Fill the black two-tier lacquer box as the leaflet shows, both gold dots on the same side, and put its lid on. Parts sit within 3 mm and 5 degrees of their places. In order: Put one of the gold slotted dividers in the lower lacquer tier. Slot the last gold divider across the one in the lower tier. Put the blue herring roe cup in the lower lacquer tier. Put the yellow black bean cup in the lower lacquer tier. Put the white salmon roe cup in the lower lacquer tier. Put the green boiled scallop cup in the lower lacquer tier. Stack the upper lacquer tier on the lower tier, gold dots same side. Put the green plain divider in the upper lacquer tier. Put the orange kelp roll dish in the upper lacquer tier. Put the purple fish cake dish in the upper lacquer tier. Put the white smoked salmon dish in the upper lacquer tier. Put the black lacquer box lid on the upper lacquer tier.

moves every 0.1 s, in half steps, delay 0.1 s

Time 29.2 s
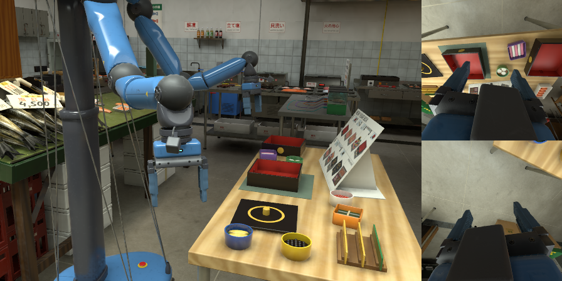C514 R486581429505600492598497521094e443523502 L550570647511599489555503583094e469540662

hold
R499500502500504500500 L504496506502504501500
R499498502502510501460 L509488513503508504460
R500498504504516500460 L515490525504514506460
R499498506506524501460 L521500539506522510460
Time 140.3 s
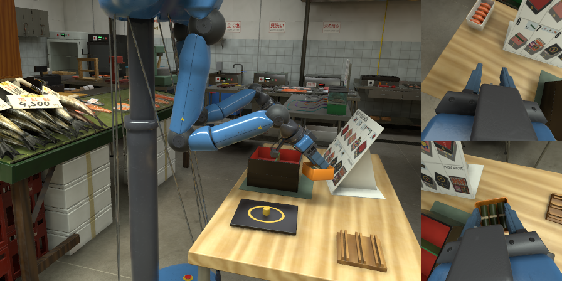C514 R592591539569571518526500403055e476572540 L598590681572569496494500400042e487574649

R448476577500462500500
R448480577502462501500
R449482575502462501500
R449484573500464500500
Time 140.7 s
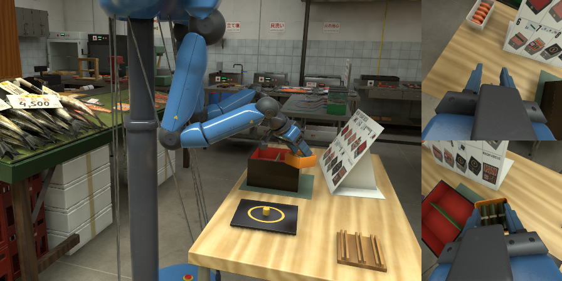C514 R581586556561571536552500414055e470571538 L597590681572569496494500400042e487574649

R448486571500464500500
R449488569502462501500
R450490567502462501500
R452492563500462500500
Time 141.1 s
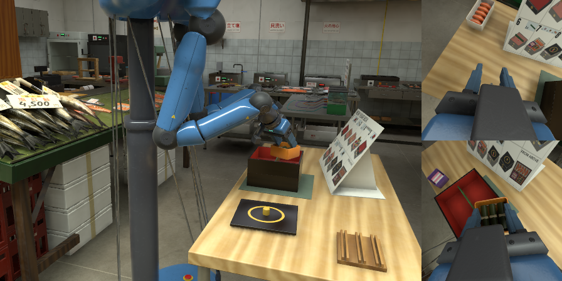C514 R570584571548571552573500432055e467570534 L598590681572569496494500400042e487574649

R453494562500462500500
R455496561502462501500
R457500557502464501500
R461510548500468500500
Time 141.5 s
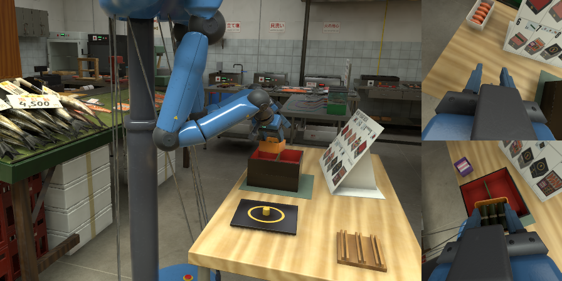C514 R560583584532571563589500455055e469570530 L598590681572569496494500400042e487574649

R468516538500472500500
R479524525502482501500
R489526513502490501500
R496516505
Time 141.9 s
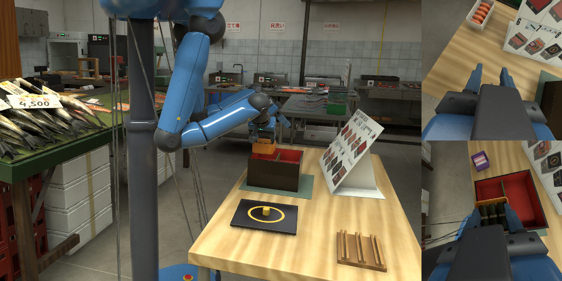C514 R555588590522570567595500469055e469570528 L598590681572569496494500400042e487574649

hold
R498500499
hold
hold
R500510500499500502500
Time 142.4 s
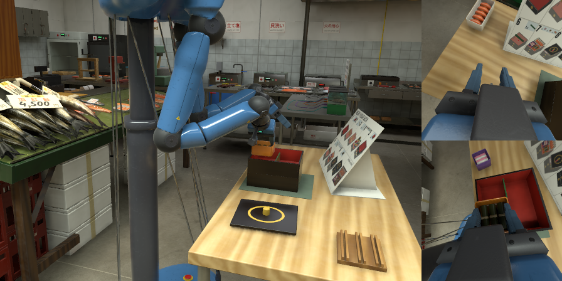C514 R555588590522570568595500469055e469570528 L598590681572569496494500400042e487574649

R501524503
R501534503
R500538500
R498538499
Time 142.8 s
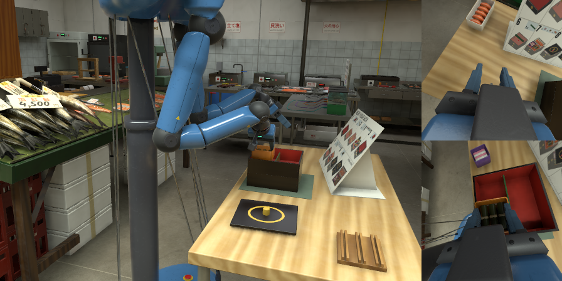C514 R555596591521571567595501469055e468570528 L598590681572569496494500400042e487574649

R498536499
R498530499
R501524498498500499500
R501516498
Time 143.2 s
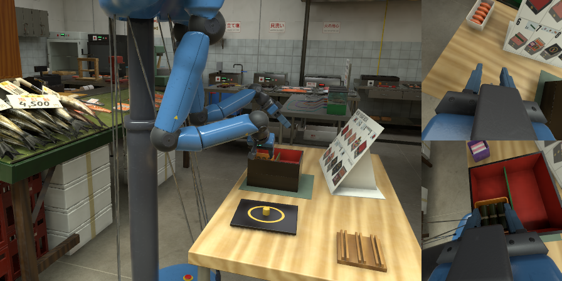C514 R555603591522571567595500469055e467569527 L597590681572569496494500400042e487574649

R500510500
hold
hold
R498502499499500502490
hold
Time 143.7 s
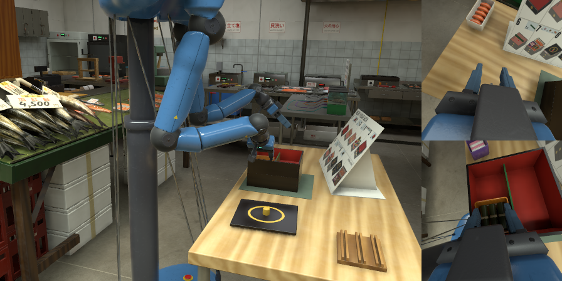C514 R555604591522571567595500469055e467569527 L598590681572569496494500400042e487574649

hold
hold
hold
hold
hold
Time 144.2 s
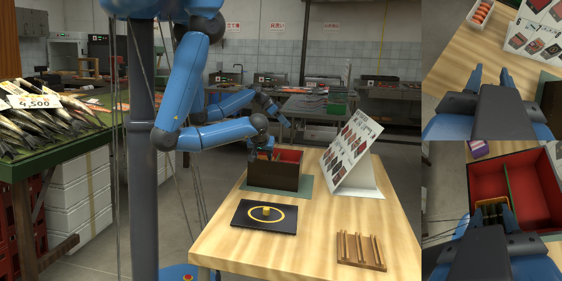C514 R555604590521571567595501469045e467569527 L598590681572569496494500400042e487574649

hold
R500484500
R499466502
R498454514500494500500
R495448533500486500497
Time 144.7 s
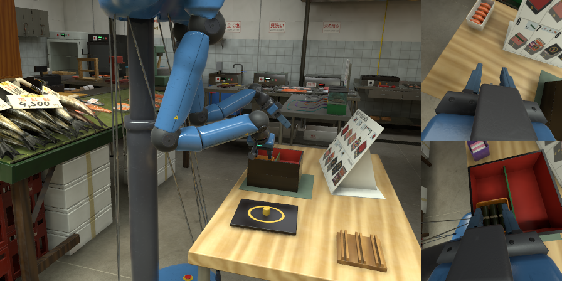C514 R555599591521571567595501470045e468570527 L597590681572569496494500400042e487574649

R491462556500478500500
R486480575500470500500
R484494585502466501500
R484502585502466501500
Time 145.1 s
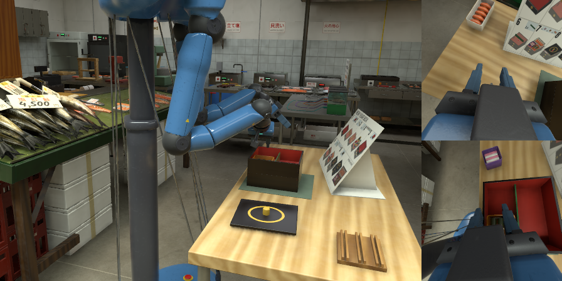C514 R553592604509572569599500488042e482573528 L597590681572569496495500400042e487574649

R484504585502466501500
R483504583500466500500
R485504573501470498500
R487506560502474501500
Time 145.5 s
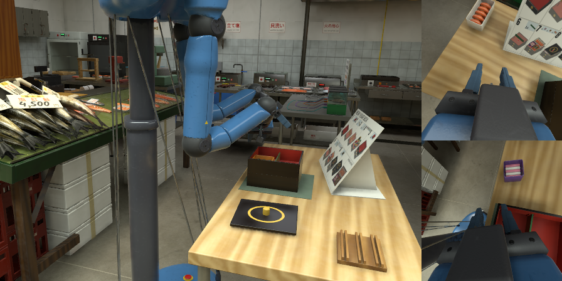C514 R549593623491571569599500513042e496575535 L598590681572569496495500400042e487574649

R490504544502480501500
R495500529500488500500
R498500514
hold
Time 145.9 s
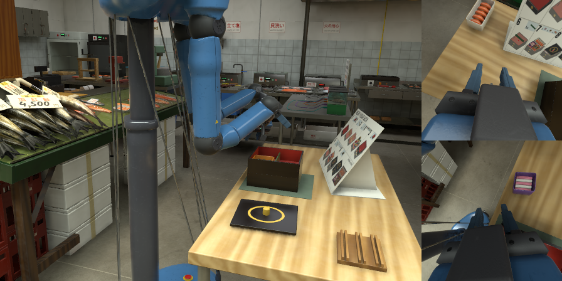C514 R547594632482571568597500525042e501575540 L598590681572569496495500400042e487574649

hold
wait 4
R502500501
hold
hold
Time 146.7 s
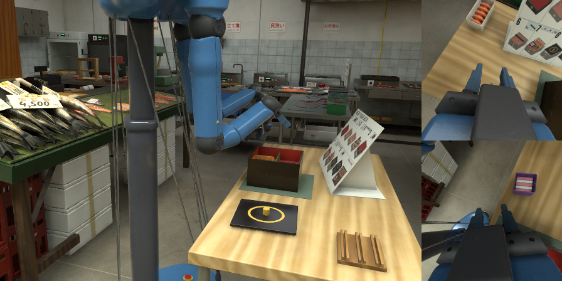C514 R548594632482571568597500525042e501575540 L598590681572569496494500400042e487574649

hold
B500501497
B500506491
B499514482
R499500502 B498522473
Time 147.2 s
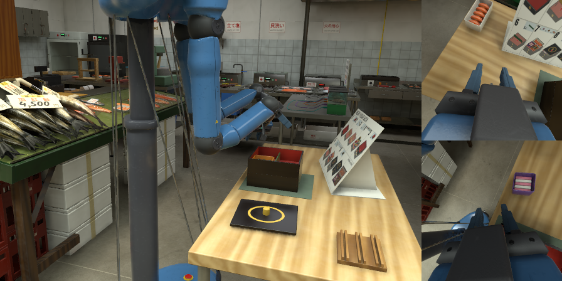C514 R548594631484571569598500522042e499575542 L600590679572569494492500400042e488574651

B497529464
B497535457
B497541450
B498545444
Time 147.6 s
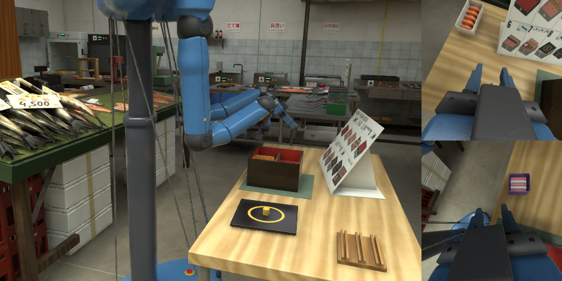C514 R549594636493571570600500509042e489575553 L606590677571569485479500402042e493574662

B498548439
B498551436
B497553434
B497553433
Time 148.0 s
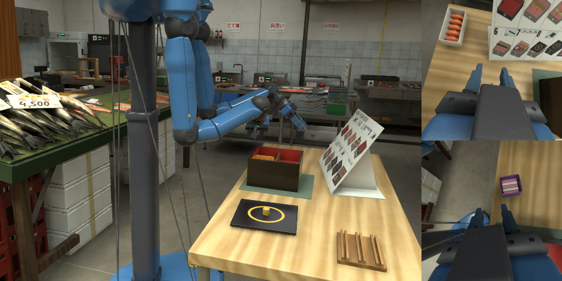C514 R553594640507571570599500490042e478575571 L617590670566569472460500408042e502574677

B498552434
B498550437
B497547441
B497543446
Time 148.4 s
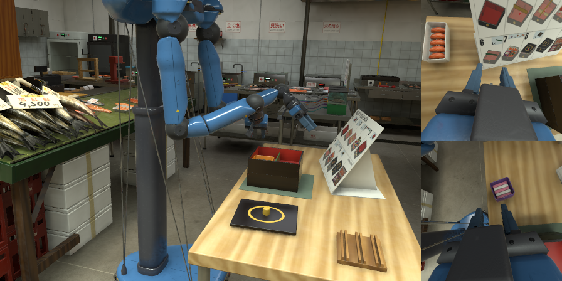C514 R557594645520571567596500471042e470575590 L625590661560569459443500418042e514574690

B498538452
B498532459
B498526467
B498519476
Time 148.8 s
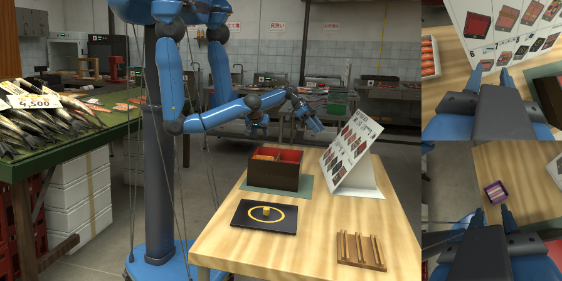C514 R560594647529571564591500459042e467575604 L630590654554569452433500426042e524574697

B499512486
hold
hold
hold
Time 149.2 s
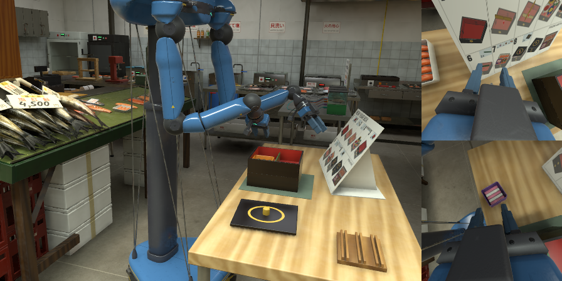C514 R561594647530571563590500457042e466575607 L631590653553569451431500427042e526574699

hold
hold
hold
R507504514500494500500
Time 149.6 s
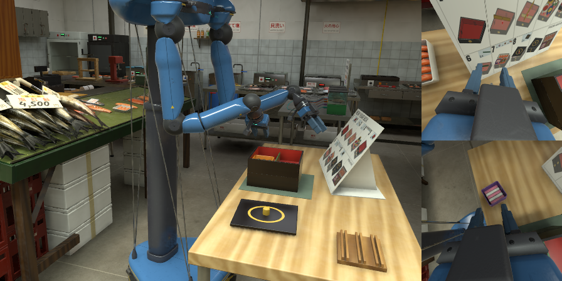C514 R561594647530571563590500457042e466575607 L631590653553569451431500427042e526574699

R514508527500488500500
R522514542500482500500
R528518553500476500500
R533524565500470500500
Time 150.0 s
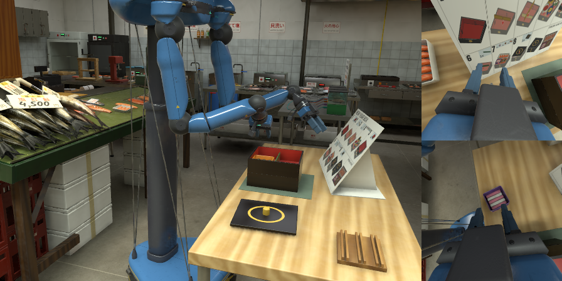C514 R565597656521571567595500469042e476574608 L631590653553569451432500427042e526574699

R538532569501466498500
R533540560501472498500
R523546544500480500500
R511542523500488500500
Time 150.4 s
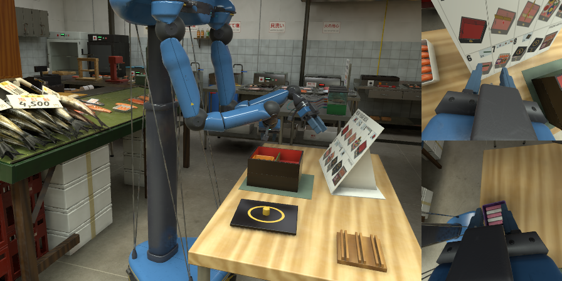C514 R572606669507571570599500490042e490570612 L631590653553569451432500427042e526574699

R503532508
R499516502
hold
hold
